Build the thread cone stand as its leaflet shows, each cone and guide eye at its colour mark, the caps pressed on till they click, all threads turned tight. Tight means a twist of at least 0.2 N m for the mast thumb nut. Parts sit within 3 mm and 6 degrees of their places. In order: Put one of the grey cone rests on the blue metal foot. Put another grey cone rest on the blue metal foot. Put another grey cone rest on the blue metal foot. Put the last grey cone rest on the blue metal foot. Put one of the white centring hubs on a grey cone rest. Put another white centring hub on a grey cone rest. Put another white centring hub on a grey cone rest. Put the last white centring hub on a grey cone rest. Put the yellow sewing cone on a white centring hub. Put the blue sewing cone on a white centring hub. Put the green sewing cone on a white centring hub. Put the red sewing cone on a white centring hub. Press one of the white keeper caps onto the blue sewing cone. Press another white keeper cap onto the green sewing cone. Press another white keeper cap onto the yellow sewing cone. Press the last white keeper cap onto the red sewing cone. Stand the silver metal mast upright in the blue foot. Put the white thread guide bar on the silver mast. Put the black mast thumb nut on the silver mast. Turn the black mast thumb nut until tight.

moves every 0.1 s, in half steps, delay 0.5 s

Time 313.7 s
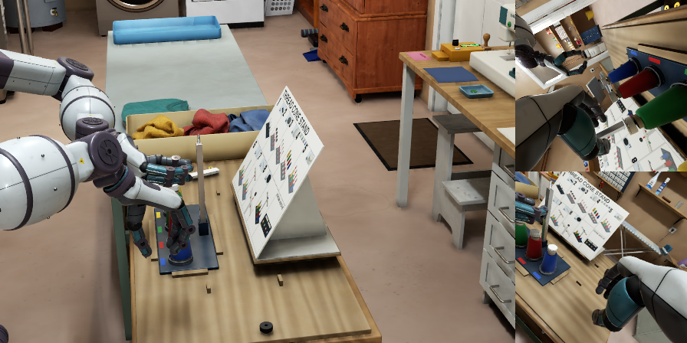C523 R448691605500600500593500537033t521531653i533584654m509585654e357624501 L451687692598516514486501599035t521470653i534415655m509415655e358672816

L479506577487496535500
L480510579488494537500
L483512579487494538500
L488514578486494537500
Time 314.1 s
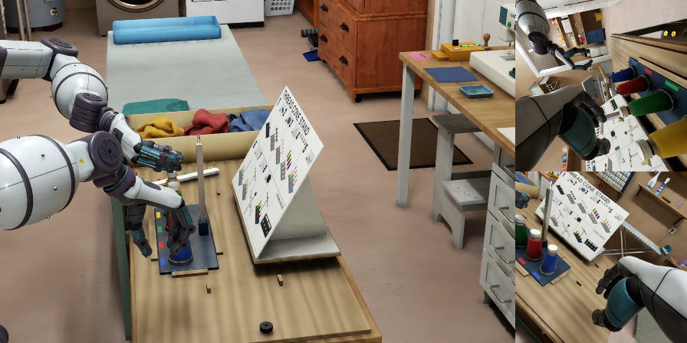C523 R448691605500600500593500537033t521531653i533584654m509585654e357624501 L444687706591538513483506598034t521469653i534415655m509415655e347659827

L490520579487494535500
L493524576490492536500
L496526576490492536500
L499530577490492539500
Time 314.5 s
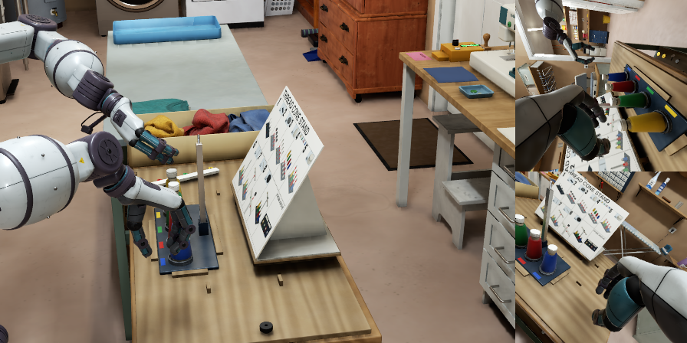C523 R448691605500600500593500537033t521531653i533584654m509585654e357623501 L438689721578561512477510597034t521469653i534415655m509415655e332643835

L502534574490492539500
L505538572491492537500
L507542571491490535500
L509546567493490536500
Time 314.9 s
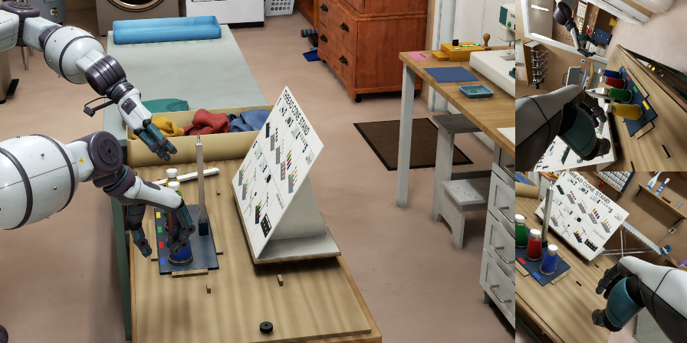C523 R448691605500600500593500537033t521531653i533584654m509585654e357623501 L435695737560580509470512595034t521469653i534415655m509415655e320634838

L509550564493490536500e528502496
L510554555494492535500e535504496
L513556546495492532500e541510494
L511552530497494525500e538512493
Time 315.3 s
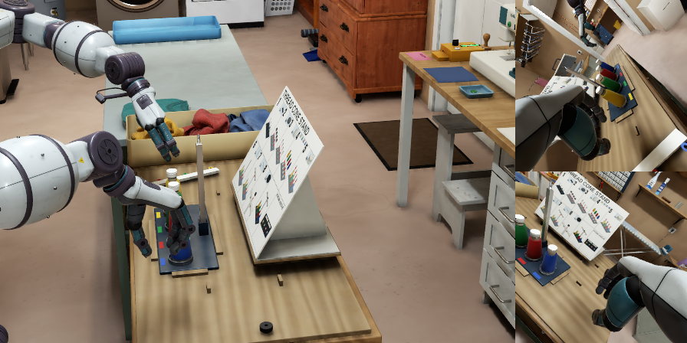C523 R448691605500600500593500537033t521531653i533584654m509585654e357623501 L434703753536593505462510592034t521469653i534415655m509415655e317632839

L507540515498496517500
L502522506
L500506500502498503500
hold
